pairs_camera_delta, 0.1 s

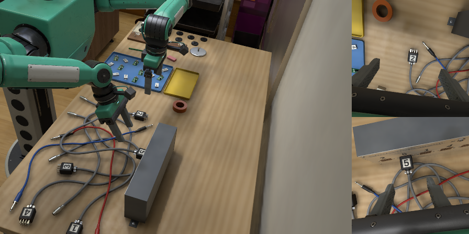R -159 43 1044, 30 78 55, -27 62 -73, 60. L -79 -126 1181, -11 73 67, -27 63 -73, 110. Camera 888, 11 -73 -67

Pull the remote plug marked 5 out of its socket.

R: position x=+18 y=+18 z=+24 rotation rx=-0.9 ry=+2.8 rz=-4.0 | L: position x=+0 y=+0 z=+0 rotation rx=-0.1 ry=+0.0 rz=+0.0
